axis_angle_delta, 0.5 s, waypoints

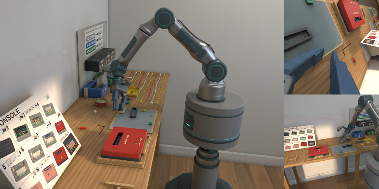R 601 37 52, 14 67 -73, 84 30 44, 24. Base. Camera 791 1436 660, -22 -91 -35, -98 22 4

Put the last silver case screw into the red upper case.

position: 0.5 -0.1 0.2; rotation: 0.42 0.28 -0.87 33.9
base: 0.0 0.0 0.0
